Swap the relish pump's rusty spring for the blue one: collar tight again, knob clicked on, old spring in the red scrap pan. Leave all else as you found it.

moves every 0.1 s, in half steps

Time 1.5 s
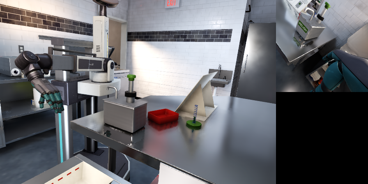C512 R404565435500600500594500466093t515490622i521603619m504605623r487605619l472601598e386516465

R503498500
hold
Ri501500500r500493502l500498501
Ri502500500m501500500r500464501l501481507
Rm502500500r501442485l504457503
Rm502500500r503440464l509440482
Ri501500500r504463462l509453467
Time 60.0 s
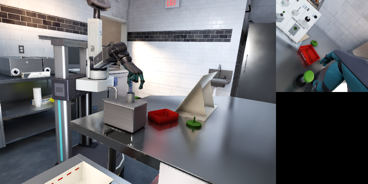C512 R498546491500600499586499449056t515512622i524583623m507583623r491532578l482533570e461502524

R503538510501496502500
R502516503
R503504500
hold
hold
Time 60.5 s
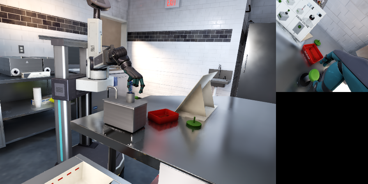C512 R498551493500600500587500450056t515512622i524583623m507583623r491532578l482533570e461506525

R502514499
R500532500
R501542502
R501542502i500501500
R500530500t500503500i500497500m500496500
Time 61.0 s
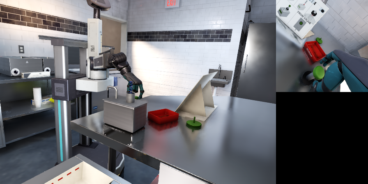C512 R498560493500600500587500450056t515512622i524583623m507583623r491532578l482533570e461512526

Rt500507500i500494500m500492500
Rt500510500i500490500m500490500
Rt500509500i500490500m500489500
R503500500t500506500i500494500m500495500
Rt500493500i500494500m500500499
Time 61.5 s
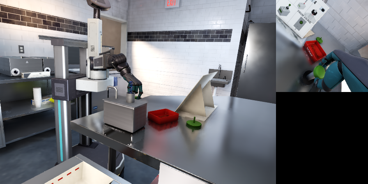C512 R497561493500600500587500450037t515520622i524573623m507572623r491532578l482533570e460514526

Rt500503498i499494499m500495498r500500499l501500500
Rt502519494i499488498m499488496r500499496l501499497
Rt504535488i498485496m499482494l501499496
Rt504534487i498484496r500499496l502499496
Rt504536486i498480495m499480493r500499496l502500496
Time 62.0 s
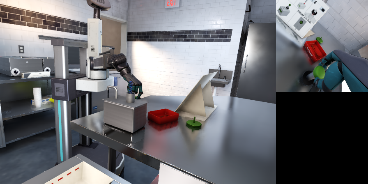C512 R497561493500600500587500450034t515521621i524570623m506569622r491531575l483532566e460514526

Rr500499496l501500496
Rr500499496l501499496
Rt503534487i497481495r500499496l500499496
Rt503530489i497483496m500483493r500499496l500500496
R503490500t502528491i497485497m500485495r500499496l500500497
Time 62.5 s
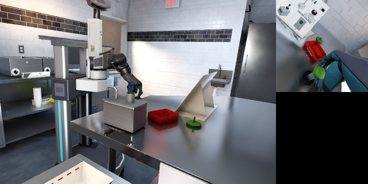C512 R497561493500600500587500450034t515520622i524569623m506569623r492529569l483531559e460514526

R503474500t502526492i498486497r500499496l500500498
R503450500t502525492m500486495r500500496
R502430499t502523493i498487497m500486495
R499412496500502500500t501521494i498488497m500487495r500500497
R496396488500504500500i498489498m499488496r500500497
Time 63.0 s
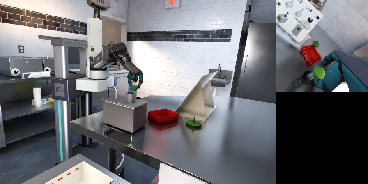C512 R497545492500600499586500450034t515520622i524569623m507569623r492528565l483531557e460501525

R488396471502512499500t502523494
R479404453502520499500t502526492i498487497m499486495
R473414438500526500500t502527492i498486497
R467420427500530500500
R464424424498532501500t502528491m500485494
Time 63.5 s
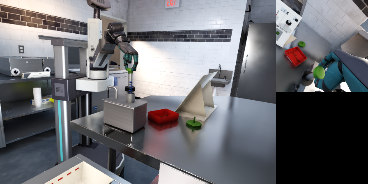C512 R489517477501600500573500431034t515520622i524569623m506569623r492528564l483531557e458479516

R463424425500532503500
R466428430500530500500
R470434435500528500500
R475448448498522501500
R484462462498516501500t503527492
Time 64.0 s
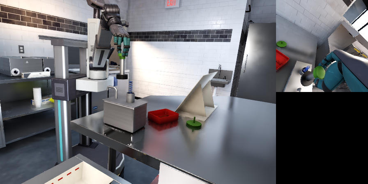C512 R480500459501600501553500415034t515520622i524569623m506568623r492528564l483531557e455462502

R493480480498510501500
R500492493
Rt502526492
hold
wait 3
R504500502
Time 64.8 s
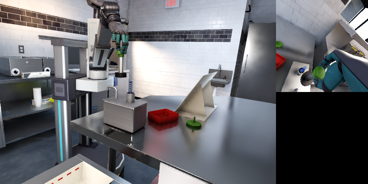C512 R479498458500600500551500414034t515519622i524569623m506568623r492528564l483531557e454460501

hold
hold
R507500500
R527502489
R548506481
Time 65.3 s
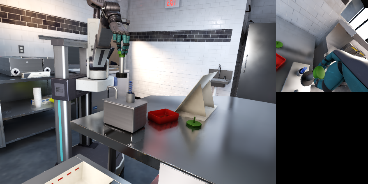C512 R481498457500600500551500414034t515519622i524569623m506568623r492528564l483531557e457460500

R559512475
R557516476
R536520488
R513524497
R503524500
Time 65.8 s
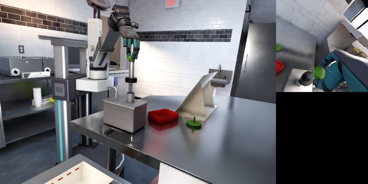C512 R492503452500600500551500414034t515519622i524569623m506568623r492528564l483531557e466464495

R501520502
R501512502
hold
hold
hold
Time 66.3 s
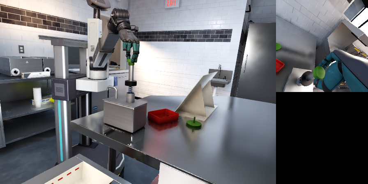C512 R492507452500600500551500414034t515519622i524569623m506568623r492528564l483531557e466467495

R504516502
R504534502
R504538502
R504530502
R504526502
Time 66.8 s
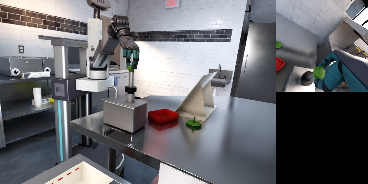C512 R492515452500600500551500414034t515519622i524569623m506568623r492528564l483531557e466473496

R503526500
R503528500
R503530500
R503532500
R502530499
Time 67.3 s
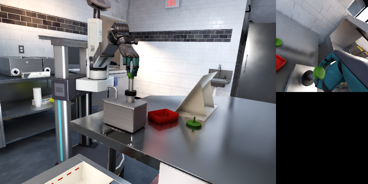C512 R492523452500600500551500414034t515519622i524569623m506568623r492528564l483531557e466480496

R502516499
R503504500
Rt501525493i499487497
hold
R503500500t501520495i499490498m500489496
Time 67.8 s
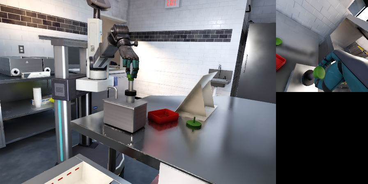C512 R492525452500600500551500414034t514519622i524568623m506568623r492528564l483531557e466482496

Rt501507499i499497500m500496499r500500499
R503498500t501500500i499501500m500501500r500500499l501500500
Rt501500500i499501500r499500500l500500499
Rt500500499i500501500m500501500r499500500l500500501
Rt500500499i500501500r500500499l500500501
